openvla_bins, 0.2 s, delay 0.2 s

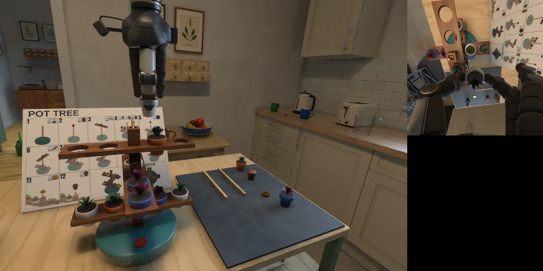R -129 -91 483, -6 94 34, -23 -34 91, 38, tips 0 -33 176, 30 96 176, 0 29 178, -30 95 176. Camera 399, 5 -95 -29

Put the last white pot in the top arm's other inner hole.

109 143 105 127 129 128 39 128 128 128 128 128 128 128 128 128 128 128 128
